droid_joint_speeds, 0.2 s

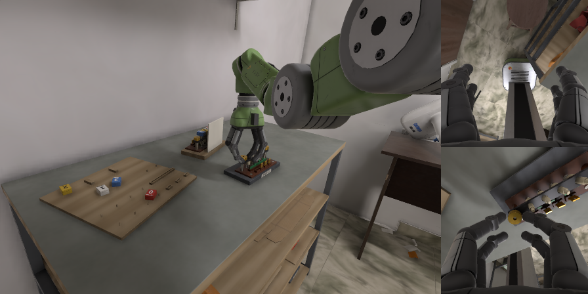R joints 70 -25 75 51 127 138 -151, 203 -535 76, -6 10 -99, -87 -49 0, 24, tips 19 -20 147, 18 20 146, -18 19 146, -18 -19 146. L joints -18 -21 83 57 105 165 -148, 452 79 190, 0 0 -100, 0 -100 0, 126, tips 18 74 147, 18 -74 147, -18 -74 147, -18 74 147. Torso joints 809. Base. Camera 190 102 357, 13 -92 -37, -99 -16 6

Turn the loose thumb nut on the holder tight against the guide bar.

[0.01, 0.00, 0.00, 0.00, 0.00, 0.00, -0.01, 0.81, 0.000, 0.000, 0.000, 0.000, 0.000, 0.000, 0.000, 0.008, -0.001, 0.000, 0.000, 0.000, 0.00, 0.00, 0.00, 0.00, 0.00, 0.00, 0.00, 0.00, 0.000, 0.000, 0.000, 0.000, 0.000, 0.000, 0.000, 0.000, 0.000, 0.000, 0.000, 0.000, 0.000, 0.000, 0.000, 0.00]
